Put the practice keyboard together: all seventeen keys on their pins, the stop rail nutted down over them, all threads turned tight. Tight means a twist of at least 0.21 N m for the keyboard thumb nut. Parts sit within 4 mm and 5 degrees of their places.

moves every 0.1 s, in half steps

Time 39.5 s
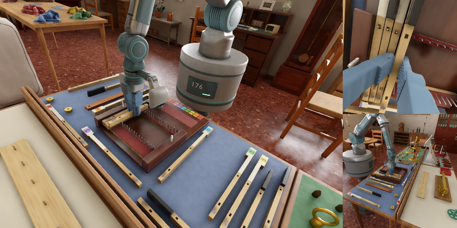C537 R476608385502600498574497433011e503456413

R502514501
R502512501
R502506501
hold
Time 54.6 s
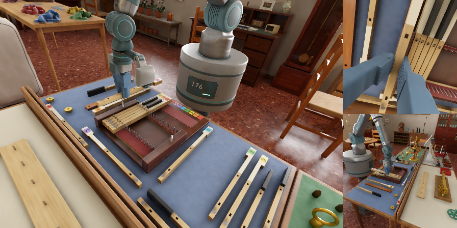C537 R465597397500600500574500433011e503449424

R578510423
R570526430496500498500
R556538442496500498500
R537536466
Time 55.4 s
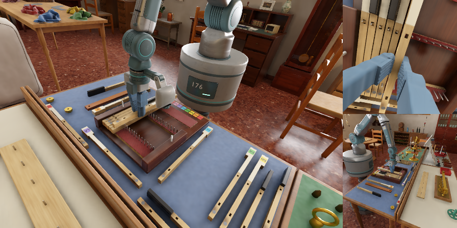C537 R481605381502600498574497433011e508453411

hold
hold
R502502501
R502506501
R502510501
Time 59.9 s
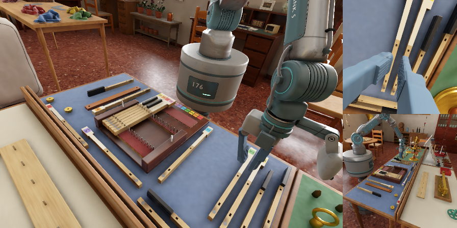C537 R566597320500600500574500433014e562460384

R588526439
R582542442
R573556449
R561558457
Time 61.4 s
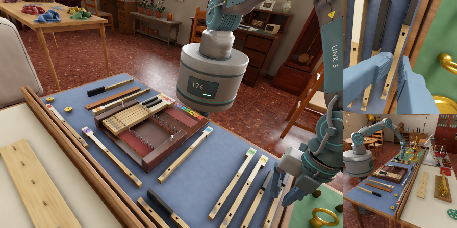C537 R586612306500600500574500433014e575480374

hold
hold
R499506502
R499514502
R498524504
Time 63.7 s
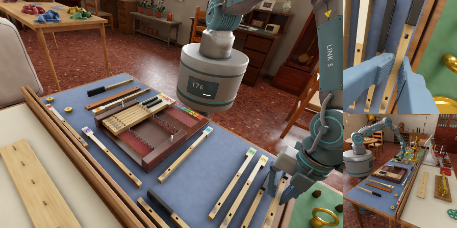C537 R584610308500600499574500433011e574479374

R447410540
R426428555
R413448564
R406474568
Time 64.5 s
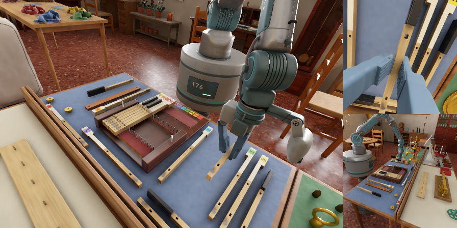C537 R550597332501600499574498433011e555455388

R402498573
R403498571
R403498571500500500500
R403496571
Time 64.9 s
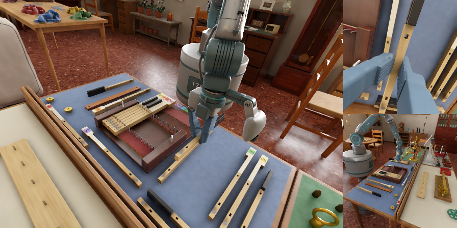C537 R530597346502600499574498433011e543451394

R403498571
R404496569
R404498569
R403498571
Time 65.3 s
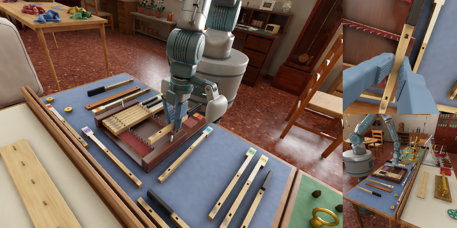C537 R511597359502600498574497433011e531449401

R403498571500500500500
R404500569
R406506568
R416522561
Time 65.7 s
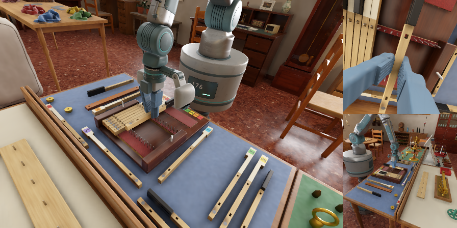C537 R492598373503600498574497433011e519448409

R429536552
R454538534
R475526517
R493510506
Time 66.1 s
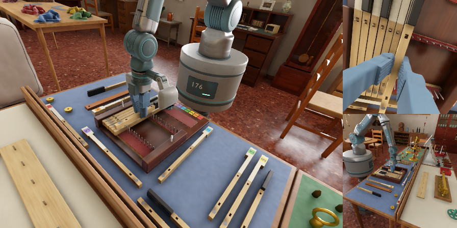C537 R483604379502600498574497433011e509453410

R501500503499500502500
hold
R502498501
hold
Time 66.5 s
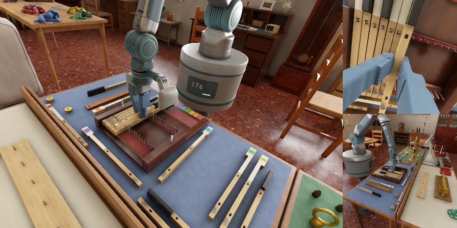C537 R483605379502600498574497433011e509453410

R503500499
R505504498
R504510495
R503512497
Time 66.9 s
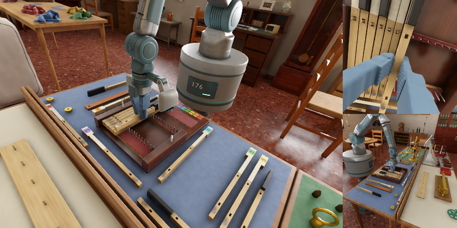C537 R483606378502600498574497433011e509454409

R502512501
R502512501
R502514501
R502514501
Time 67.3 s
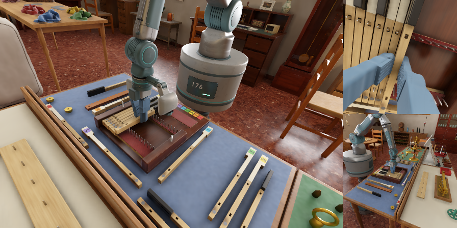C537 R483609378502600498574497433011e508457408

R502510501
hold
hold
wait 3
R504500500
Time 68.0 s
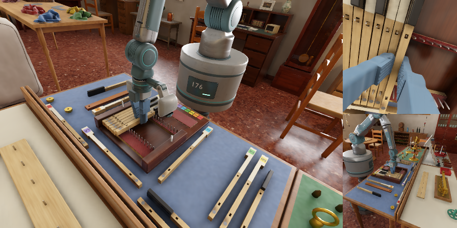C537 R483611378502600498574497433011e507458407

hold
hold
R504500500500500500510
R504500500500500500506
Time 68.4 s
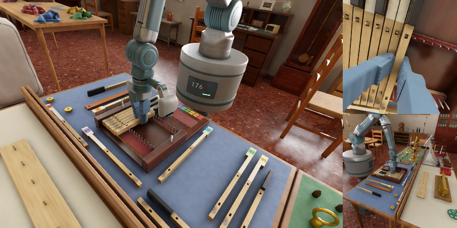C537 R483611378502600498574498433011e507458407

hold
hold
R501502503
hold
hold
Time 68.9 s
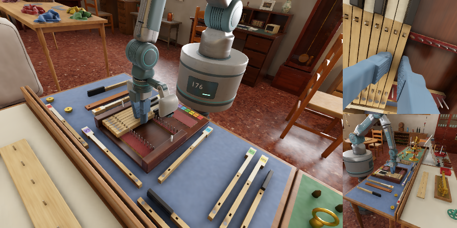C537 R484610378502600498574498433016e507458407

R504494502
R504482500
R504464500
R503454499498498499500
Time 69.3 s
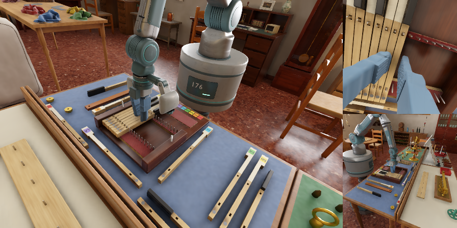C537 R484606378502600498574497433017e509455408

R501462494500490500500
R497480483500480500500
R489494465502462501500
R483498449502446501500
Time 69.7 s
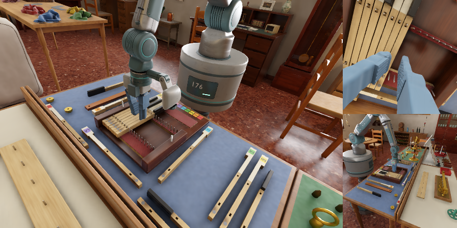C537 R482603373502600499585498448017e511453409

R479498438502432501500
R479496434499426502500
R477496433499424502500
R477498433499424502500
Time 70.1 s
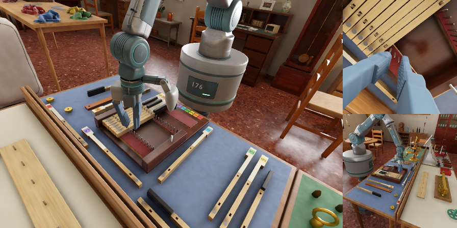C537 R478602360502600500600498496017e511458403

R476498430499424502500
R476498430499424502500
R476504430499424502500
R476514435498426504500
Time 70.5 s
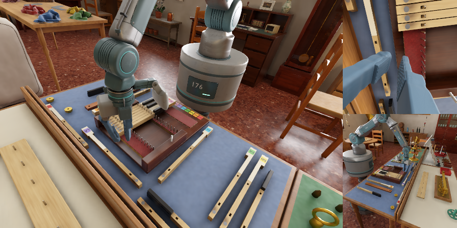C537 R473603345501600501588499548017e510466397

R480530441498436504500
R486540452499448502500
R491536470499466502500
R495522487497482501500
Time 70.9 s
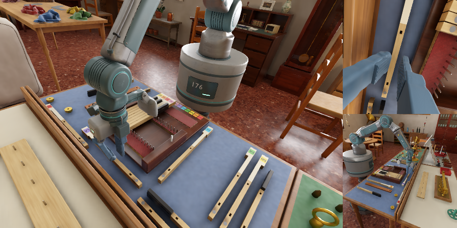C537 R470611337500600501568499573017e508476391

R499506497497494501500
R500500500
hold
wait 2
R501506503
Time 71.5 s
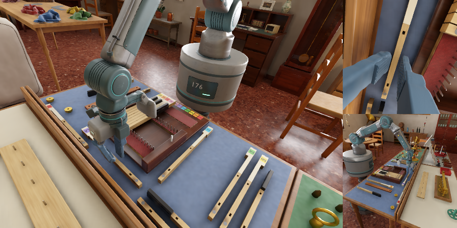C537 R470612336500600500567500574017e507477391

R501514503
R501524503
R500526500
R498526499
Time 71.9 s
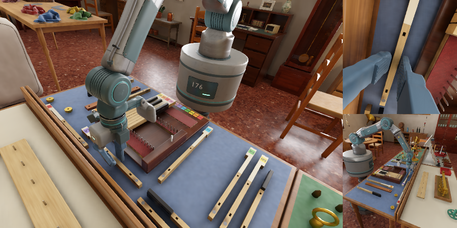C537 R469616337500600500567500574017e506480389

R498524499
R500516500
R501508498
R502502501
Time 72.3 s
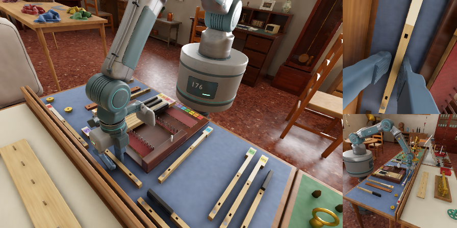C537 R469620336500600500567500574017e506484388

R502500501
hold
hold
R502500501500500500483
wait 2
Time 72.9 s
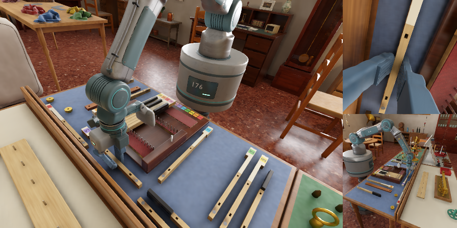C537 R469620336500600500567500574011e506484388

hold
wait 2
R502492501
R502478501
R501450503
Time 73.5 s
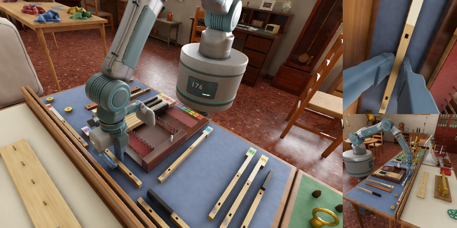C537 R469619336500600500567500574011e506483389

R503426503500502500500
R507408510500510500500
R511410520500520500500
R516426533500536500500
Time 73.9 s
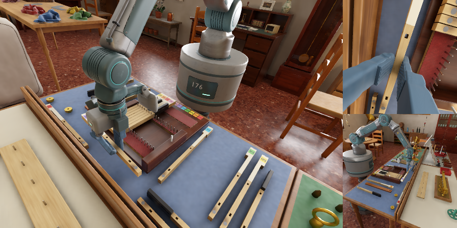C537 R470603338500600500572500569011e509471394

R520448544501548498500
R525474553501558498500
R525488557501562498500
R527498558501562498500
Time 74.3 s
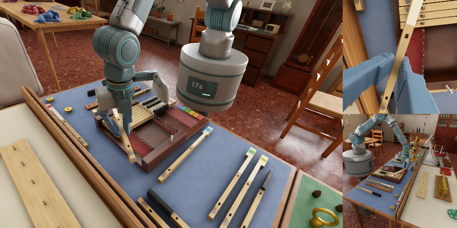C537 R474597347500600499593500538011e512461400

R527496558501562498500
R527498558501562498500
R527498558501564498500
R525498557501564498500
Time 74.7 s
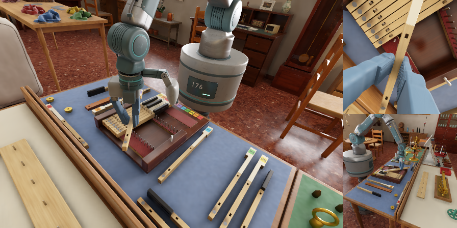C537 R479597359501600499600499495011e513455405

R526498555501562498500
R526500555499562497500
R526506555499560497500
R523522552501554498500
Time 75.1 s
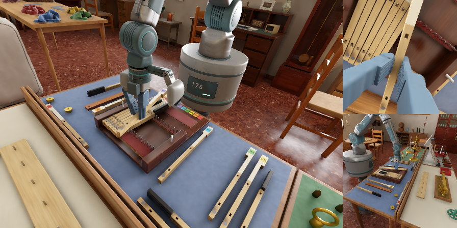C537 R483597370502600498588497453011e514451409

R521538542501546498500
R515536526500530500500
R509524515500516500500
R504508506
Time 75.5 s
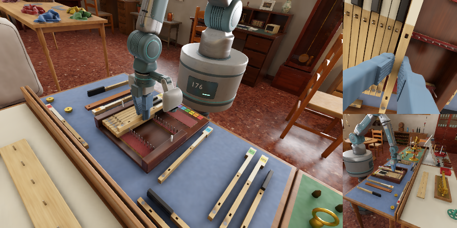C537 R486604375502600498575497434011e511453408

hold
hold
R499502502
R499506502
